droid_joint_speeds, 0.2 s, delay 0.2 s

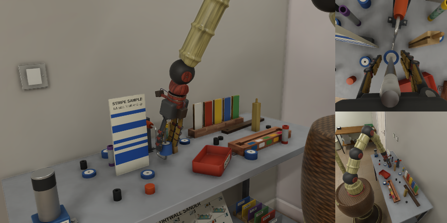R joints -32 36 7 109 -38 14 -117, 585 298 83, 32 2 -95, 9 -100 1, 62. Torso joints 295. Camera -116 905 442, 72 -64 -25, -67 -74 -4

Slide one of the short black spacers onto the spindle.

[-0.01, -0.35, 0.06, 0.32, -0.09, 0.00, 0.14, 0.53, 0.000]
